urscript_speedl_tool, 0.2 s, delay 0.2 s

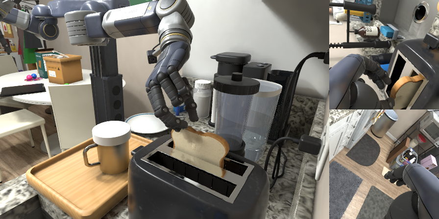R -610 97 770, 0 100 0, -60 0 -80, 96, tips 15 -12 123, 21 106 124, 4 106 125, -13 107 122, -28 104 102. L 40 158 352, 50 78 -39, 69 -9 72, 22, tips 15 -28 124, 24 -65 125, 6 -65 126, -10 -40 66, -21 -39 60. Camera 400, 1 37 93, 100 -2 0

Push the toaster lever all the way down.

speedl(in_tool([0.002, -0.001, 0.000, 0.00, 0.00, 0.00]), a=5) # right
rq_move(0) # right
set_thumb([0.000, 0.000, 0.000]) # right
set_index([0.000, 0.000, 0.000]) # right
set_middle([0.000, 0.000, 0.000]) # right
set_ring([0.000, 0.000, 0.000]) # right
set_little([0.000, 0.000, 0.000]) # right
speedl(in_tool([0.039, -0.026, -0.041, 0.03, -0.21, 0.64]), a=5) # left
rq_move(211) # left
set_thumb([0.003, -0.013, 0.000]) # left
set_index([0.000, 0.016, 0.000]) # left
set_middle([0.000, 0.012, 0.001]) # left
set_ring([0.000, 0.000, 0.000]) # left
set_little([0.000, 0.000, 0.000]) # left
